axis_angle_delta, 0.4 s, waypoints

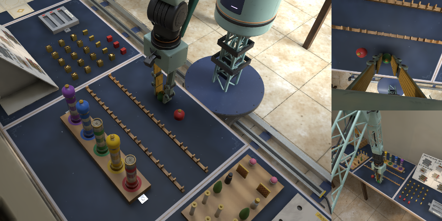R 688 176 31, 0 0 -100, -1 -100 0, 35. Base. Camera 1202 711 896, -43 -43 -79, -75 66 5

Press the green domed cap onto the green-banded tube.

position: 2.3 0.4 6.5; rotation: 0.19 -0.98 0.03 0.1; gripper: 2.6
base: 0.0 0.0 0.0
